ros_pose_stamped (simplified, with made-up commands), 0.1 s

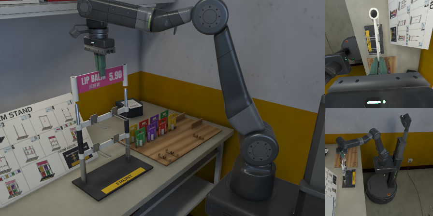R 570 200 412, 0 0 -100, 100 -7 0, 3. Base. Camera -225 885 708, 56 -73 -38, -79 -61 1
pose: {position: {x: 0.5702, y: 0.1996, z: 0.4124}, orientation: {x: 0.730, y: 0.684, z: -0.001, w: 0.001}}
gripper: {position: 0.0031}
base: {forward: 0.0000, left: 0.0000, turn_left: 0.000}

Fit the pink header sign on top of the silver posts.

pose: {position: {x: 0.5726, y: 0.1986, z: 0.4023}, orientation: {x: 0.730, y: 0.684, z: -0.001, w: 0.001}}
gripper: {position: 0.0000}
base: {forward: 0.0000, left: 0.0001, turn_left: 0.000}
